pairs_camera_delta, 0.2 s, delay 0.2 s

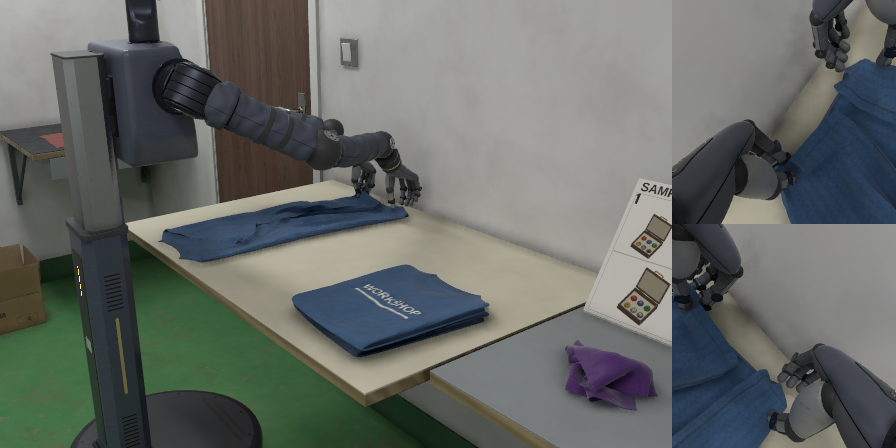R 182 -61 2168, 3 95 31, 63 -26 73, 36, tips 15 21 124, 21 73 125, 4 73 125, -12 73 121, -28 75 109. L 80 -92 2312, -6 95 30, -97 1 -24, 0, tips 15 -39 125, 22 -53 126, 4 -51 126, -13 -47 122, -27 -48 110. Base. Camera 1489, -2 -95 -32

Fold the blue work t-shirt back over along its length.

R: position x=+1 y=+0 z=+3 rotation rx=-0.2 ry=-0.1 rz=+0.3 grip=+6 thumb thumb_x=+0 thumb_y=-3 thumb_z=+0 index index_x=+0 index_y=+3 index_z=+0 middle middle_x=+0 middle_y=+3 middle_z=+0 ring ring_x=+0 ring_y=+3 ring_z=+0 little little_x=+0 little_y=+3 little_z=+0 | L: position x=+0 y=+0 z=+0 thumb thumb_x=+2 thumb_y=-22 thumb_z=-8 index index_x=-2 index_y=+13 index_z=-5 middle middle_x=+0 middle_y=+7 middle_z=-3 ring ring_x=+0 ring_y=+0 ring_z=+0 little little_x=+0 little_y=+0 little_z=+0 | base forward=+0 left=+0 turn_left=+0.0
